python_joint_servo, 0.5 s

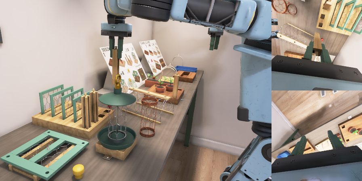R joints 130 66 -108 130 105 -90 61, 330 -290 1121, 0 -1 -100, -1 100 -1, 66. L joints 111 57 -94 91 96 -96 -36, 489 368 1111, 0 1 -100, 94 33 1, 22. Torso joints 506. Base. Camera -74 914 1225, 60 -73 -32, -76 -65 4
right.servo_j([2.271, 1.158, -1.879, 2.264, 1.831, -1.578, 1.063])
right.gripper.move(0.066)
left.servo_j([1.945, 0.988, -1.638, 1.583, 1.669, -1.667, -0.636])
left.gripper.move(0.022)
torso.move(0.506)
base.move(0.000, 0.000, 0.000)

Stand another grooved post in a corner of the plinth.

right.servo_j([2.270, 1.158, -1.880, 2.264, 1.830, -1.577, 1.063])
left.servo_j([1.918, 0.736, -1.633, 1.588, 1.692, -1.618, -0.389])
left.gripper.move(0.000)
